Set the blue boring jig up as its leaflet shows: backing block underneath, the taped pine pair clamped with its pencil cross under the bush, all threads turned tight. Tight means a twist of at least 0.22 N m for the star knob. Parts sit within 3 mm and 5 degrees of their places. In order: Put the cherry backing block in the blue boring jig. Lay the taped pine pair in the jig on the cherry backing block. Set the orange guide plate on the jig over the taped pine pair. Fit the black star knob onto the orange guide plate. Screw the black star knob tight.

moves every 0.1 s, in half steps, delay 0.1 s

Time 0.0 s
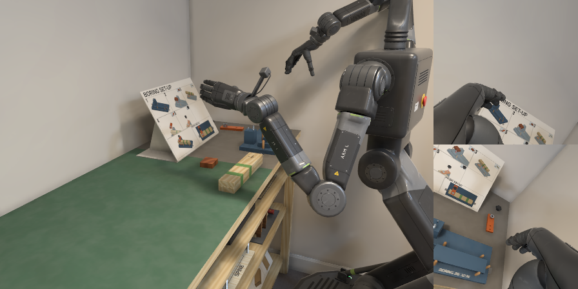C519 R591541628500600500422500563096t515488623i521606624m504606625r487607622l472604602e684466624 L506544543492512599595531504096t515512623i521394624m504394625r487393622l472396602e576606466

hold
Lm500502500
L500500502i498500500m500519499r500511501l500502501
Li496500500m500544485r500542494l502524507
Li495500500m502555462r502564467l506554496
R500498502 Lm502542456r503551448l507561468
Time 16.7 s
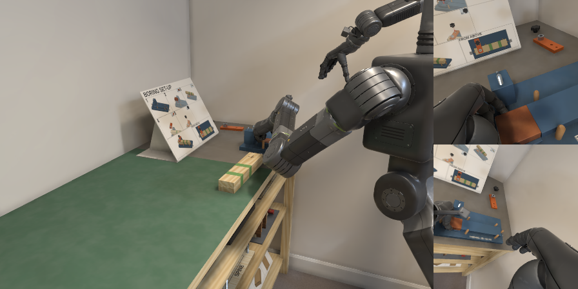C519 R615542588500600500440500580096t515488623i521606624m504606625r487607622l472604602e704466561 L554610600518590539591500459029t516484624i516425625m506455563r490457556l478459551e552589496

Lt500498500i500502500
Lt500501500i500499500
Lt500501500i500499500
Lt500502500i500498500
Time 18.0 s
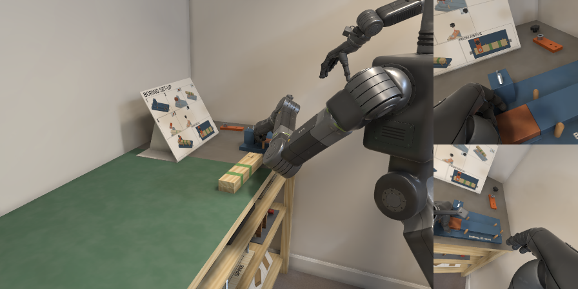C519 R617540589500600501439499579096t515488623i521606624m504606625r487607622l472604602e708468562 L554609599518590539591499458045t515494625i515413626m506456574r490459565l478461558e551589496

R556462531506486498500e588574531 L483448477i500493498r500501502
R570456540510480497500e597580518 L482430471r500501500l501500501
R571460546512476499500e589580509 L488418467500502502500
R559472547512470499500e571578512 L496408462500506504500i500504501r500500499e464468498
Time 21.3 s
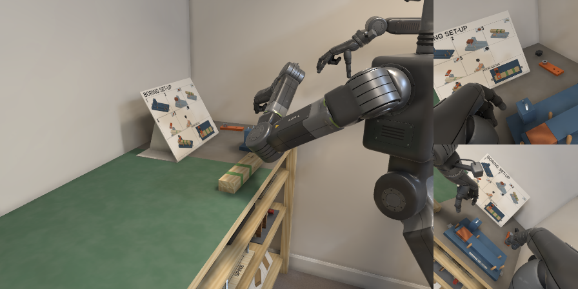C519 R621539606486599509405484526096t515488623i523606624m506606625r491540568l478539562e726497577 L552576587513591538588507454045t514494625i515413625m506456574r490460566l479461559e538576496

Rl501500498 B500500505
B500500512
B501499520
B501499527
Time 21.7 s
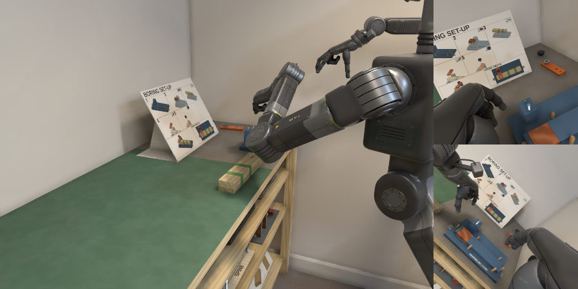C519 R618539605486599509404484524096t515488623i523606624m506606625r490540566l479539560e723497580 L549576585512591539589507456045t514494625i515413625m506456574r490460566l479461559e538576493

B502499535
B502498542
B502498547
B502498553
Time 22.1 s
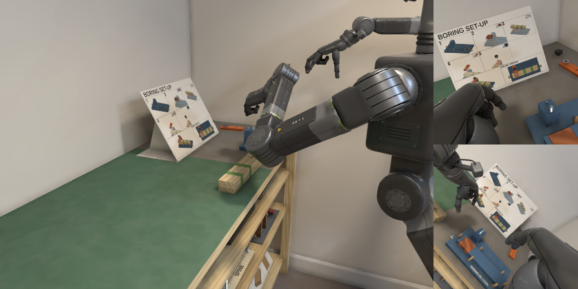C519 R604539603485599507402484513096t515488623i523606624m506606625r490540566l479539560e711497590 L538576576508591540594507466045t514494625i515413625m506456574r490460566l479461559e537576482

B502498559
B503498564
B503498569
B503497574
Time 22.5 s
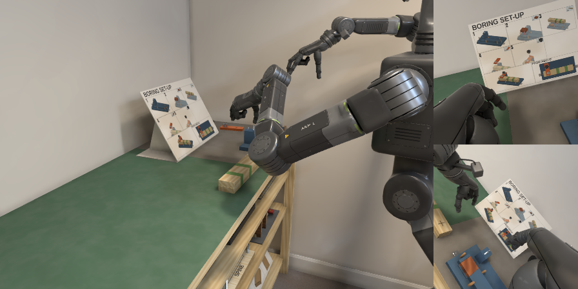C519 R583539597484599504401484496096t515488623i523606624m506606625r490540566l479539560e689497603 L523576558500591541598507483045t514494625i515413625m506456574r490460566l479461559e539576465

B503497577
B504497580
B504497581
B504497584
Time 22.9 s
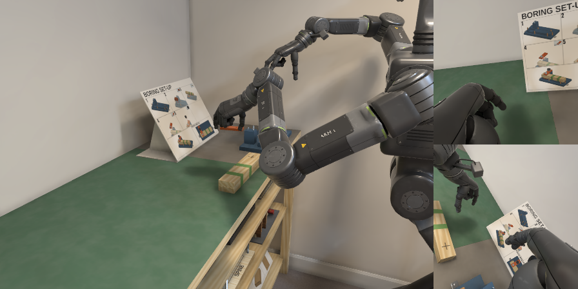C519 R558539583484599500405484473096t515488623i523606624m506606625r490540566l479539560e659497614 L509576531491591540600507506045t514494625i515413625m506456574r490460566l479461559e546576444

B503497585
B503497587
B504497585
B504497583
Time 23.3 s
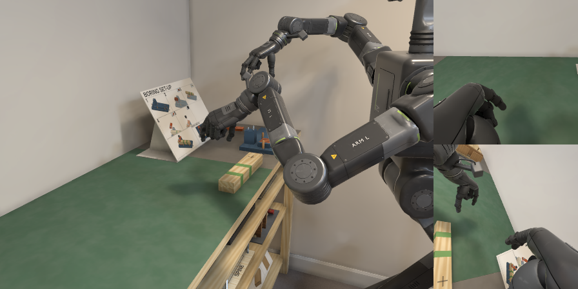C519 R535539561484599496415484450096t515488623i523606624m506606625r490540566l479539560e625497617 L500576499481591536595507531045t514494625i515413625m506456574r490460566l479461559e558576424

B504497582
B503497580
B503498578
B503498573
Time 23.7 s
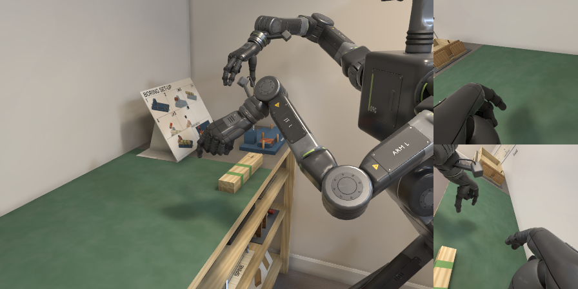C519 R519539536486599493430485431096t515488623i523606624m506606625r490540566l479539560e593497611 L500576467473591531584507553045t514494625i515413625m506456574r490460566l479461559e574576408

B503497571
B503497566
B503498560
B502498555
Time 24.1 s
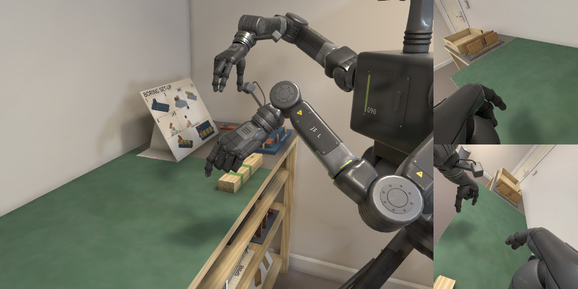C519 R510539512487599490445484418096t515488623i523606624m506606625r490540566l479539560e568497602 L506576441468591524572507569045t514494625i515413625m506456574r490460566l479461559e590576399

B502498549
B502499542
B502499536
B501499529
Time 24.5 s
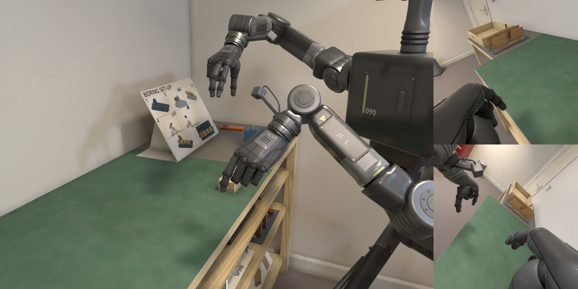C519 R507539495489599488457484411096t515488623i523606624m506606625r490540566l479539560e553497592 L513576424464591520561507579045t514494625i515413625m506456574r490460566l479461559e601576394

B501499522
B500499514
B500500507
hold
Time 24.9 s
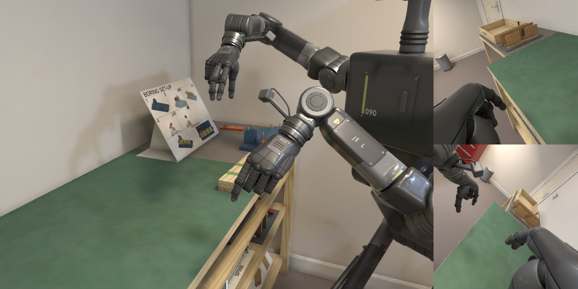C519 R507539488490599488463485409096t515488623i523606624m506606625r490540566l479539560e548497589 L517576417463591518556507582045t514494625i515413625m506456574r490460566l479461559e606576393

hold
L502498498
hold
hold
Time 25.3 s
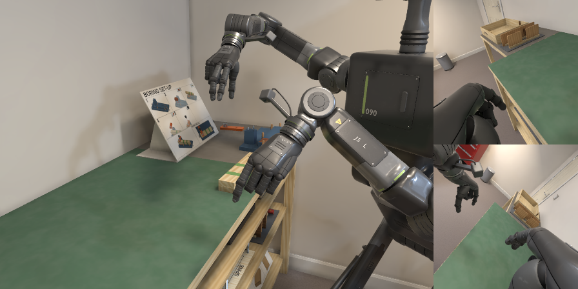C519 R507539488490599487463484409096t515488623i523606624m506606625r490540566l479539560e548497589 L517576417463591517556507582045t514494625i515413625m506456574r490460566l479461559e605576393

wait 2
R506502508500496502500t500504501i501493501m500496500
R511510519498492502500t500509501i501492501m500491500
R518522541496484504500t500511501i500493501m500488500
R525534557494474506500t500506500i500495500m500495500
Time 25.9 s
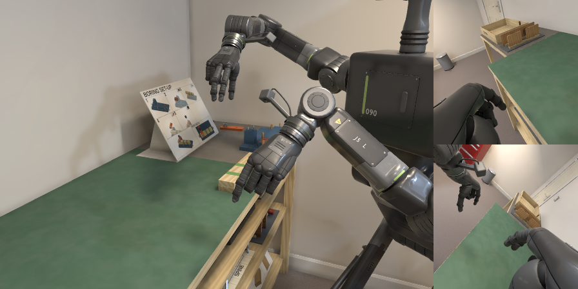C519 R508541490489598486466483407090t515494624i524598625m506600625r490540566l479539560e549503594 L517576417463591518556507582045t514494625i515413625m506456574r490460566l479461559e605576393

R532546566492466508500t500502500i500498500
R534554566493462510500t500507501i500496500m500497500r500500499l500500499
R534560560495460510500t500501500i500499500m500498500r499500500l500499500
R533564550495460510500t500505500i500498500l500500499
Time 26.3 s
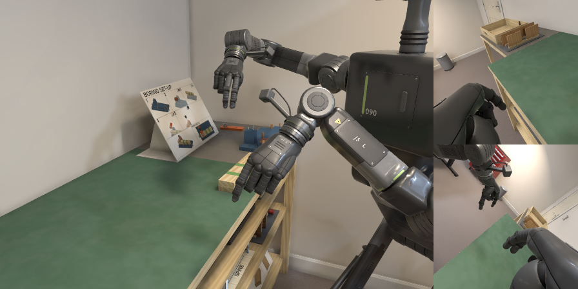C519 R514551503487597478491477403078t515501625i524594625m506595625r490540566l479539559e556530605 L517576417463591517556507582045t514494625i515413625m506456574r490460566l479461559e605576393

R530566540495458510500t500498500i500501500l500500501
R526568535495458510500i500501500
R522570531497458510500i500501500
R520570527497458510500e520540503
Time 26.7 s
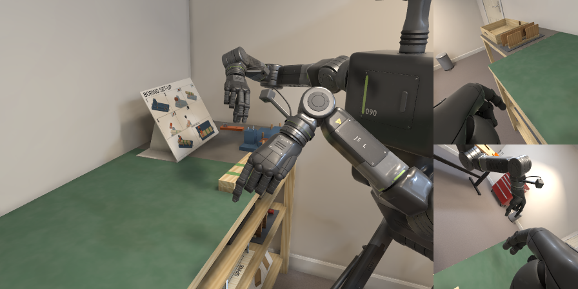C519 R519565512487594470521473406079t515500625i524594626m506594625r490540566l479539560e562548607 L517576417463591517556507582045t514494625i515413625m506456574r490460566l479461559e606576393

R517570523497456510500i500499500e512524501
R516568525495454512500e506516498
R512566529497452512500
R510564535497452512500
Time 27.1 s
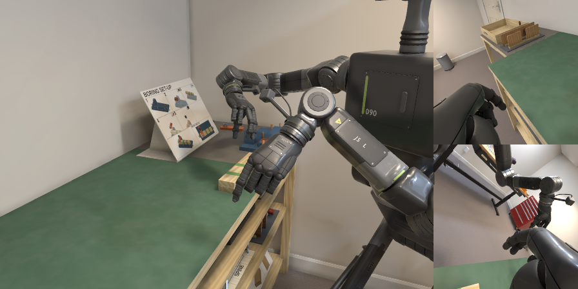C519 R523579517490592463551473418079t515500625i524594626m506594625r490540566l478539560e564552607 L517576417463591517556507582045t514494625i515413625m506456574r490460566l479461559e606576393

R507562546497450510500
R503560554499450510500
R502550560499454510500
R499540558499460510500e494494498
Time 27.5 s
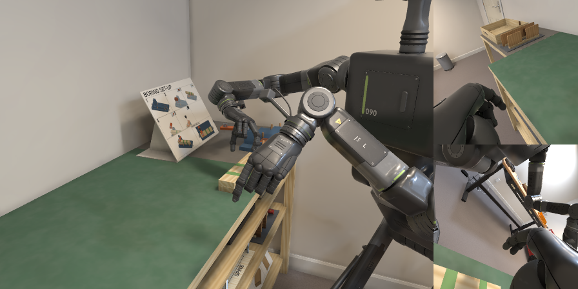C519 R524592527497591459577476441079t515500625i524594626m506594625r490540566l478539560e563553606 L517576417463591517556507582045t514494625i515413625m506456574r490460566l479461559e606576393

R501526546500472506500e492488498
R500514530502482504500
R501506514
hold
